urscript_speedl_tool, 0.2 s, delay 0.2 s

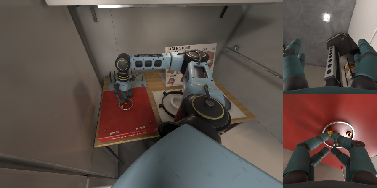R -107 437 363, -12 98 -16, 79 0 -62, 3, tips 19 -9 131, 19 10 131, -19 10 131, -19 -9 131. L -376 262 -363, -1 100 -8, -28 8 96, 112, tips 19 66 131, 19 -66 131, -19 -66 131, -19 66 131. Base. Head -50 47. Camera 1395, 0 74 68, 100 0 0

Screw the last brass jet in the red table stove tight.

speedl(in_tool([0.009, -0.003, 0.027, 0.00, 0.00, 0.00]), a=5) # right
rq_move(249) # right
set_thumb([0.000, 0.000, 0.000]) # right
set_index([0.000, 0.000, 0.000]) # right
set_middle([0.000, 0.000, 0.000]) # right
set_ring([0.000, 0.000, 0.000]) # right
speedl(in_tool([0.000, 0.000, 0.000, 0.00, 0.00, 0.00]), a=5) # left
rq_move(0) # left
set_thumb([0.000, 0.000, 0.000]) # left
set_index([0.000, 0.000, 0.000]) # left
set_middle([0.000, 0.000, 0.000]) # left
set_ring([0.000, 0.000, 0.000]) # left
set_base([0.000, 0.000, 0.00])
set_head([0.00, 0.00])
